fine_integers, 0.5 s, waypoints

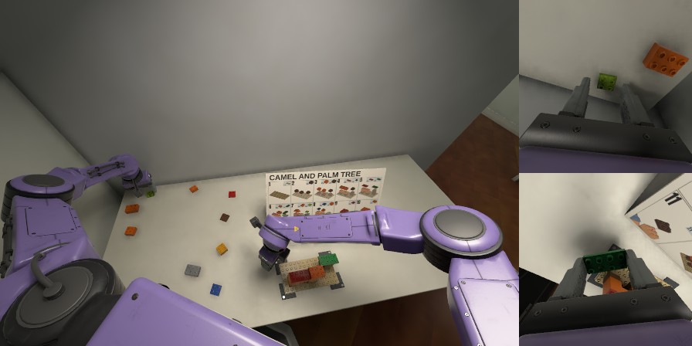R 343 64 845, 0 0 -100, 96 -28 0, 63. L 433 687 803, 13 11 -98, -66 75 0, 48. Base. Camera 123 28 1536, 61 23 -76, 35 -93 0
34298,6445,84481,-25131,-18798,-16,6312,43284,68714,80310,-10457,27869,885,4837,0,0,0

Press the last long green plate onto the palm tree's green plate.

39485,-7699,88398,-17939,-25767,-11,5288,43254,68729,80337,-10458,27865,895,4837,3,-1,-2
